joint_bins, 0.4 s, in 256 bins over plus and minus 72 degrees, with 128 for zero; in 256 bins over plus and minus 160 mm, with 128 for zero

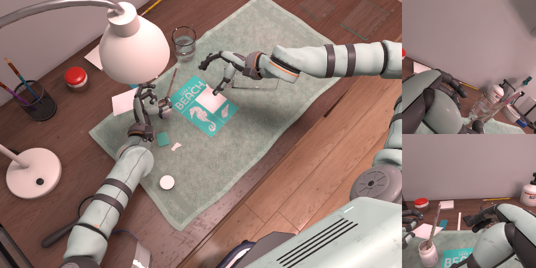R joints 45 91 -39 121 -136 36 -86, 554 -269 927, 27 67 -69, 93 -37 0, 68, tips 12 -2 105, 18 79 106, 3 79 105. L joints 84 22 -83 68 118 20 39, 628 -170 895, 0 -100 -10, -100 0 0, 25, tips 13 -13 91, 13 -65 91, 6 -36 59. Torso joints 168. Camera 236 84 1658, 28 -29 -92, -71 -71 0

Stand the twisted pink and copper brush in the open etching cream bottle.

128 129 128 128 129 127 128 215 128 128 128 128 128 128 128 128 128 142 149 109 155 155 141 110 90 127 127 127 128 128 128 128 128 129 128
